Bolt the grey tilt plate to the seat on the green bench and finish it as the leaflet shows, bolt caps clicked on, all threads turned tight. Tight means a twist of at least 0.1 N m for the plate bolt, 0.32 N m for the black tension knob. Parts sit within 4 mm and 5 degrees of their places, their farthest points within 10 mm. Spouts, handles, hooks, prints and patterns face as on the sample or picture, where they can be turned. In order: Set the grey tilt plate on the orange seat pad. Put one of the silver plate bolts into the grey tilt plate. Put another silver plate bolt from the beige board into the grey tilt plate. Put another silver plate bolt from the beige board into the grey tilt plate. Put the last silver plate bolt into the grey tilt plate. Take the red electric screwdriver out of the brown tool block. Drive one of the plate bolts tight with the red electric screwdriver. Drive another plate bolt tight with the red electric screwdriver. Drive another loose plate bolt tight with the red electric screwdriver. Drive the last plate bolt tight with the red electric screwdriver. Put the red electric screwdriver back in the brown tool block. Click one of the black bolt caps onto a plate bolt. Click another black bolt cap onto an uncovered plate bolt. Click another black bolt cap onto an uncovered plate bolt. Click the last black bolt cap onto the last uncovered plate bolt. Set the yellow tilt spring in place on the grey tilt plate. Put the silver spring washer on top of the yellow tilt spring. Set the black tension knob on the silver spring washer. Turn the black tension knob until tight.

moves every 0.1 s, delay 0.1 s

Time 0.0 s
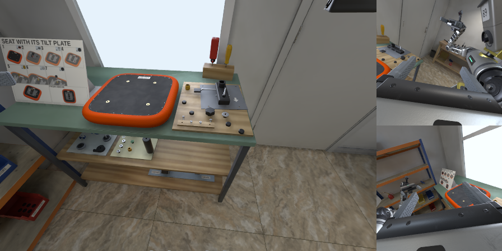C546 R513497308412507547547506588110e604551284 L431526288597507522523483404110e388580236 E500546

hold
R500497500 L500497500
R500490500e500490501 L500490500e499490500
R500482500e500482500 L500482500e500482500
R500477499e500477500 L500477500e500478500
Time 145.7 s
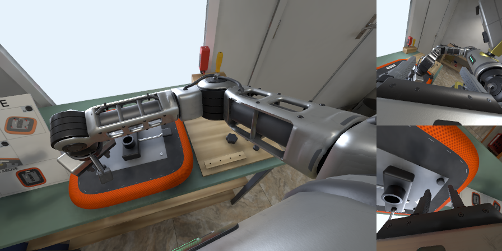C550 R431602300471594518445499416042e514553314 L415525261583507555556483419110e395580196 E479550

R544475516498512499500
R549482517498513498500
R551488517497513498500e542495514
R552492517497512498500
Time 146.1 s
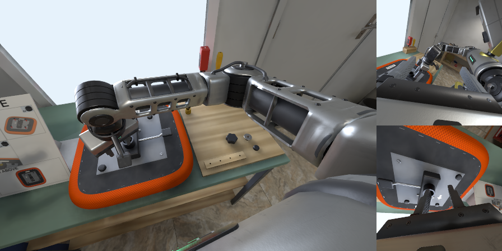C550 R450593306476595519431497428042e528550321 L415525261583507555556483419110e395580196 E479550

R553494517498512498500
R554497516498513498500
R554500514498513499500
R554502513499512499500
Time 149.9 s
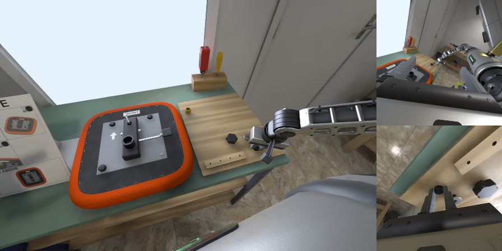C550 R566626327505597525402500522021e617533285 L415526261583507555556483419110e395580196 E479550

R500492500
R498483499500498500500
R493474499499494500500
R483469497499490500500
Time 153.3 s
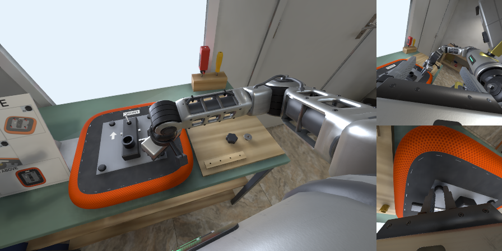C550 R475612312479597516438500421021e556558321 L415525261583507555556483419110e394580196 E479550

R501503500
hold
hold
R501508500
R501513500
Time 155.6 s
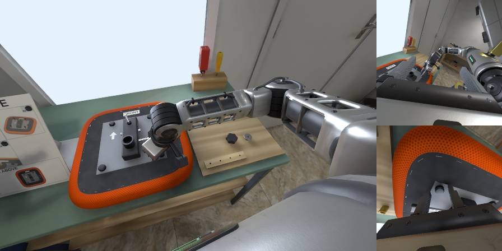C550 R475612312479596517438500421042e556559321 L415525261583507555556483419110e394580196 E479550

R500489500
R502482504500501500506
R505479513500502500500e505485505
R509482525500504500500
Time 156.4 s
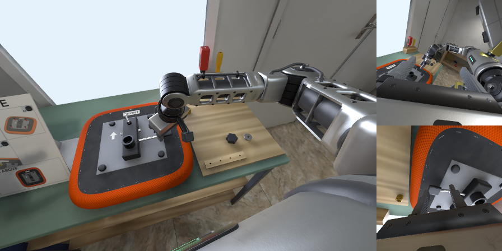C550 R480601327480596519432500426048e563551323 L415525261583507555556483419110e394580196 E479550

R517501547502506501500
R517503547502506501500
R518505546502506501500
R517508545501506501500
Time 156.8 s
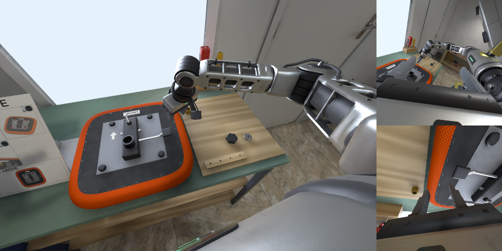C550 R488601348480595522426500433048e569549322 L415525261583507556556483419110e394580196 E479550

R517511545501506501500e501499500
R516515542502507501500e498500501
R514519538502507501500
R510521528502505501500
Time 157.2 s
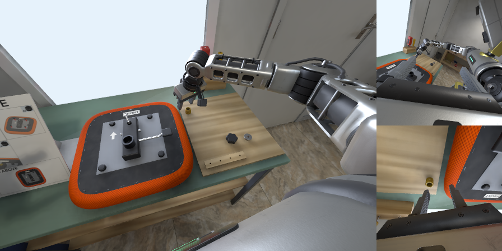C550 R495606368481595526420500440048e570549322 L415525261583507556556483419110e394580196 E479550

R506520516501504501500
R502515507501503501500
R500508502
R500504500
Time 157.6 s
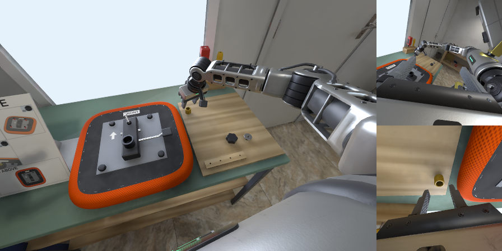C550 R498614376481594528416500446048e568552322 L415525261583507556556483419110e394580196 E479550

hold
hold
hold
R500507497
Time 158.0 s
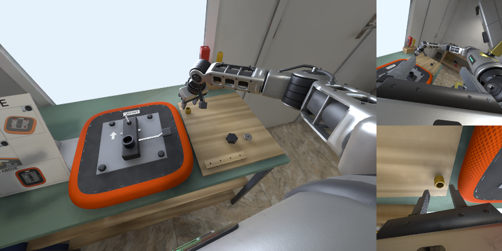C550 R498615376481594529416500446048e568553321 L415525261583507555556483419110e394580196 E479550

R500514496
R500517497
R500515499
R499510499
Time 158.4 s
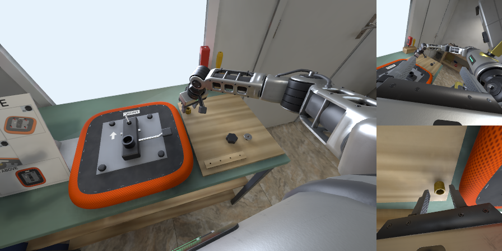C550 R498621375482594529416500446048e568555321 L415525261583507555556483419110e394580196 E479550

R500506499
hold
hold
hold
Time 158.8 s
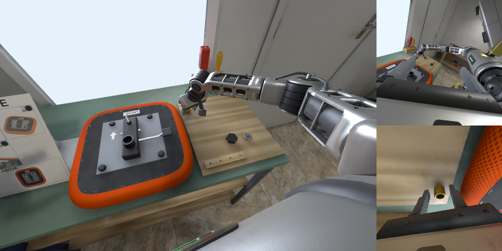C550 R498623375481594529416500446048e567556320 L415525261583507555556483419110e394580196 E479550

R500500501500500500460
R500500501500500500460
R499499500500500500460
R500499500500500500490
R500497500500500500490
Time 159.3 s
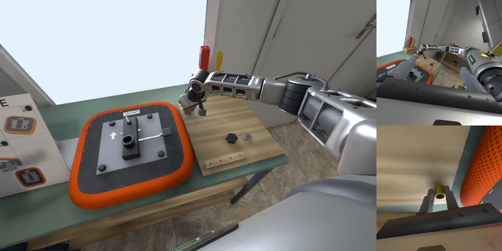C550 R498623375482594529416500446026e567556320 L415525261583507555556483419110e394580196 E479550

R500491500500500500490
R499483499
R498475498500498500500
R493467496500496500500
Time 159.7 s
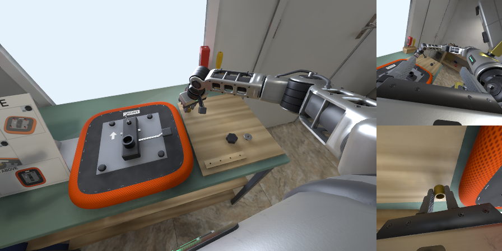C550 R498618375481594529416500446026e568554321 L415525261583507555556483419110e394580196 E479550

R486460492500496500500e499482506
R479459487500495500500e494482507
R473462484499495500500e488485507
R469467482499495500500
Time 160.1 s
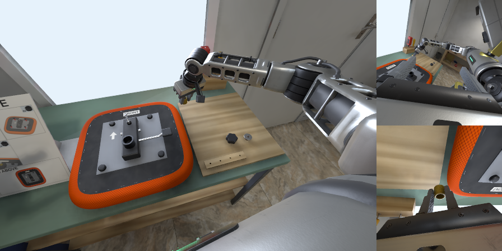C550 R492603371480594528420500441026e567548323 L415525261583507555556483419110e394580196 E479550

R466470480500495500500
R464474478500495500500
R463477477500495500500
R461480477500495500500
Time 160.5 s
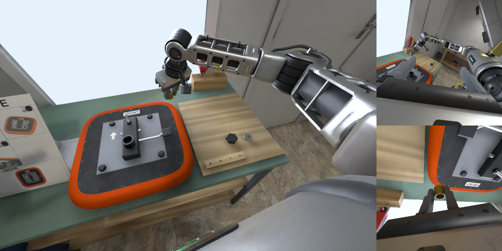C550 R478590362478594526424500435026e558544326 L415525261583507555556483419110e394580196 E479550

R460483476500495500500
R459486476500495500500e466490501
R459489476500494500500
R460494476500494500500
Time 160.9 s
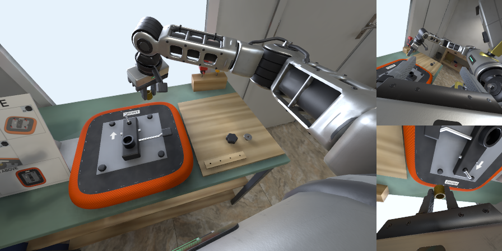C550 R460582352476594524430500429026e544540327 L415525261583507555556483419110e394580196 E479550

R462499477500495501500
R470505482501496501500
R481511488501496500500
R490511494500497500500
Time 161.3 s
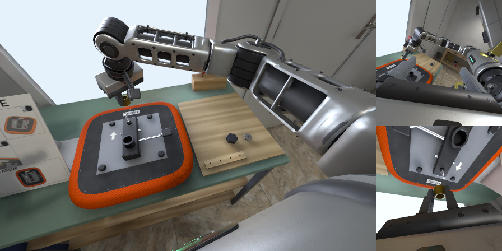C550 R445581342474594522435500424026e530540325 L415525261583507555556483419110e395580196 E479550

R496507498
R499504500
hold
hold
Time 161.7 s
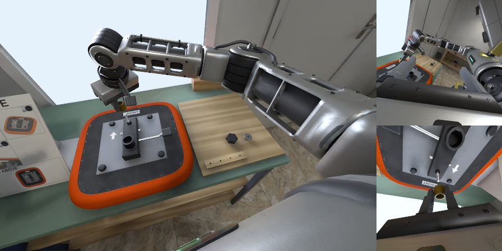C550 R442585341474594522437500422026e528541323 L415525261583507555556483419110e394580196 E479550

hold
R501507499
R500516499
R500522500
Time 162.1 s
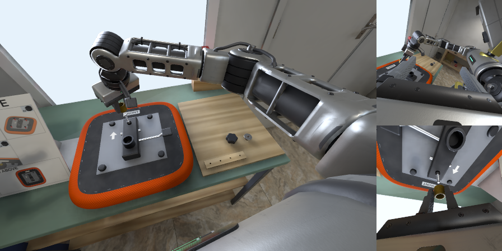C550 R442587340474594521437500422026e528542323 L415525261583507555556483419110e394580196 E479550

R500525500
R500525500
R500523500e501508498
R500518500
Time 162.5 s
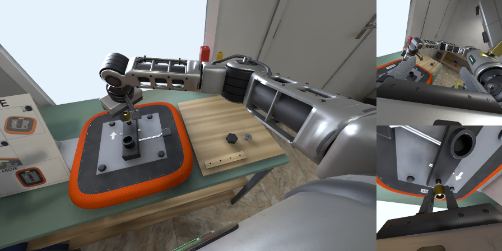C550 R442598340474594522437500422026e528547322 L415525261583507555556483419110e394580196 E479550

R501513500
R500507500
hold
hold
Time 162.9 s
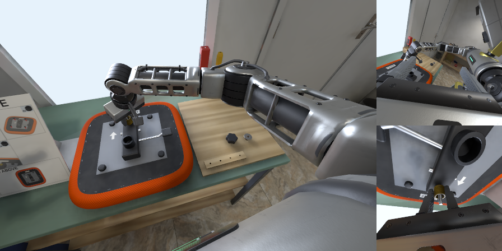C550 R442603340474594521437500422026e528550322 L415525261583507555556483419110e394580196 E479550

R500500500
R500500500500500500522
hold
hold
hold
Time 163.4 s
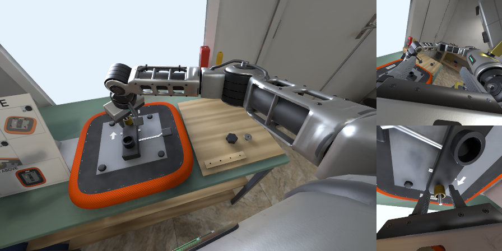C550 R442603340474594521437500422048e528550322 L415525261583507555556483419110e394580196 E479550

R500498500
R500490500
R500481501
R500476500
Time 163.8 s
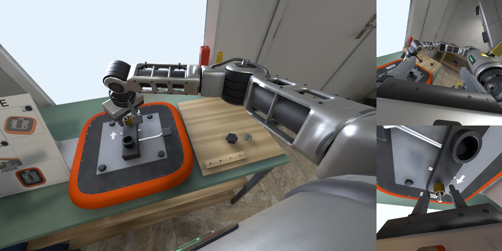C550 R442600340474594522437500422048e528549322 L415525261583507555556483419110e394580196 E479550

R501476500500501500503
R508475500500503500500
R517475499499505500500
R531478499499508499500
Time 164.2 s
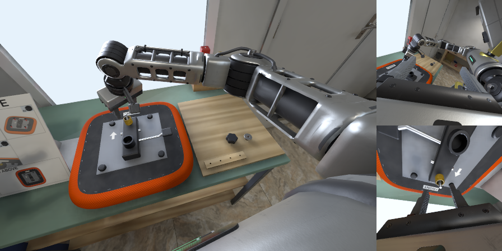C550 R444589340474594522435500424051e530544323 L415525261583507555556483419110e395580196 E479550

R543483499499510499500e536492508
R550488499498511499500e541495506
R552493499498511499500e544498503
R552498498499511499500e545499500
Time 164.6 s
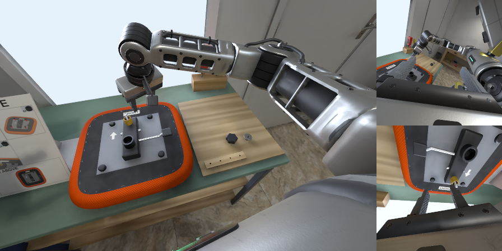C550 R463582340479595524424499435051e544541327 L415525261583507555556483419110e395580196 E479550

R552500498499511499500
R552502498499511499500
R552504498499511499500
R552505499499511499500
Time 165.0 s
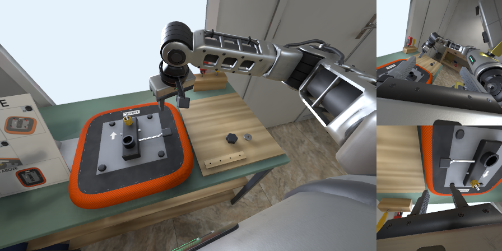C550 R486582339483595527414499448051e564541325 L415525261583507555556483419110e394580196 E479550

R551506499499511499500
R551509498499510499500
R551510499500510499500
R550511499500511499500
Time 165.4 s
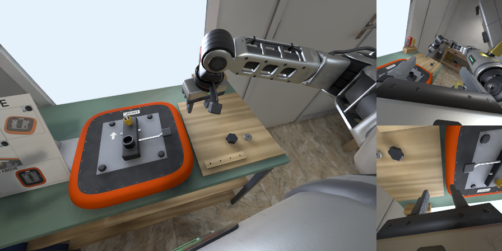C550 R509585339489595528407500463051e584542318 L415525261583507555556483419110e395580196 E479550

R550512498500511500500e541492470
R550515499501511500500e540489467
R549517499501511500500
R547519499500511500500
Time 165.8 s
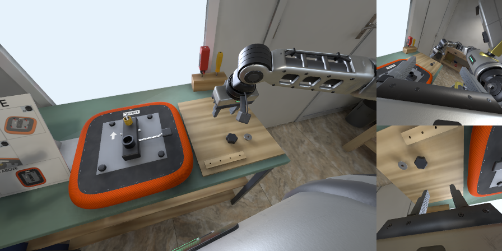C550 R530591339493595531402500479051e602539306 L415525261583507555556483419110e394580196 E479550

R546522499501511499500
R544527499501511499500
R540530499501510500500
R533533499501511500500
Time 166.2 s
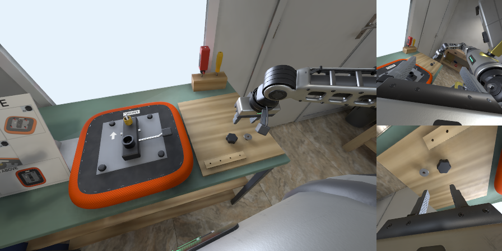C550 R550601338499595532400501495051e613534292 L415525261583507555556483419110e394580196 E479550

R525534499501511500500
R514529500501509500500
R506522500501506500500
R502514500501503500500
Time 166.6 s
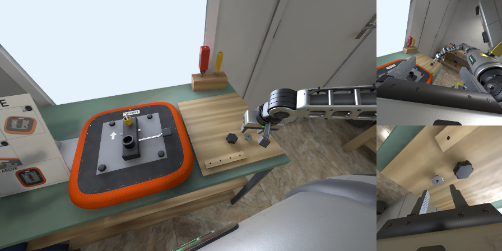C550 R559615338504594533400500510051e616533288 L415525261583507555556483419110e394580196 E479550

R500506500
R500502500
hold
hold
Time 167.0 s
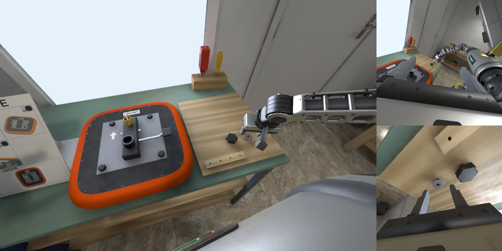C550 R560618338504594534401500511051e615535289 L415525261583507555556483419110e394580196 E479550

hold
R499510500
R499519499
R500516499
R500507500
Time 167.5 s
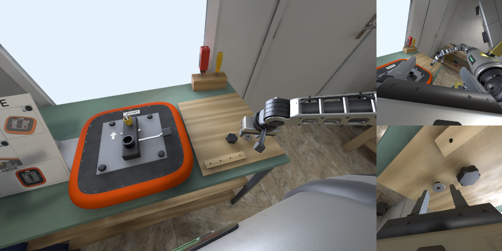C550 R560622338504594534401500511051e614537290 L415525261583507555556483419110e394580196 E479550

R500502500
hold
hold
R500500500500501500460
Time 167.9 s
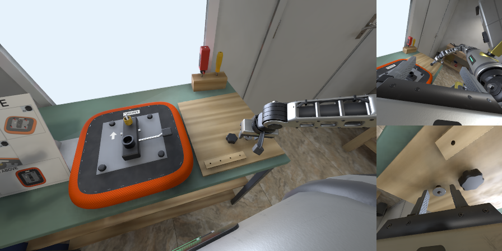C550 R560624338504594534401500511051e614537290 L415525261583507555556483419110e394580196 E479550

R500500500500501500460
R500500500500500500464
hold
R500499500
R500494500
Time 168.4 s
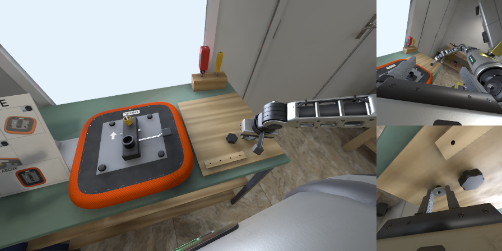C550 R560624338504594534401500512030e614537290 L415525261583507555556483419110e394580196 E479550

R499486500
R497477500500497500500
R493470500499494500500
R484463501499492500500
